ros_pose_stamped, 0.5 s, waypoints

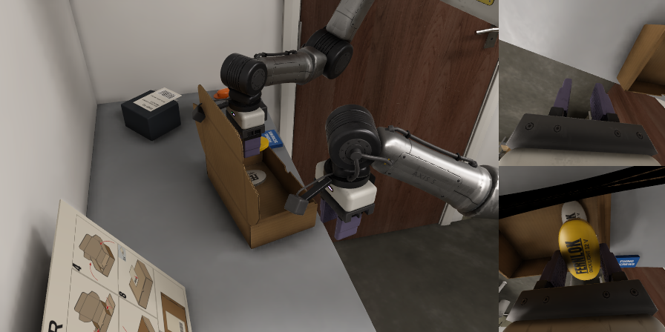R 488 -82 107, 0 0 -100, 9 -100 0, 54. L 435 250 152, 0 1 -100, 9 -100 -1, 34. Base. Camera 743 689 686, -25 -74 -62, -94 34 -1
right_pose: {position: {x: 0.4881, y: -0.0816, z: 0.1071}, orientation: {x: 0.999, y: 0.045, z: 0.002, w: 0.000}}
right_gripper: {position: 0.0544}
left_pose: {position: {x: 0.4354, y: 0.2496, z: 0.1522}, orientation: {x: -0.999, y: -0.043, z: -0.002, w: 0.004}}
left_gripper: {position: 0.0337}
base: {forward: 0.0000, left: 0.0000, turn_left: 0.000}

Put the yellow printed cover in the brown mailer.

right_pose: {position: {x: 0.4947, y: -0.0700, z: 0.0938}, orientation: {x: 0.999, y: 0.044, z: 0.003, w: 0.000}}
right_gripper: {position: 0.0444}
left_pose: {position: {x: 0.4355, y: 0.2494, z: 0.1524}, orientation: {x: -0.999, y: -0.043, z: -0.002, w: 0.004}}
base: {forward: 0.0000, left: 0.0001, turn_left: 0.000}
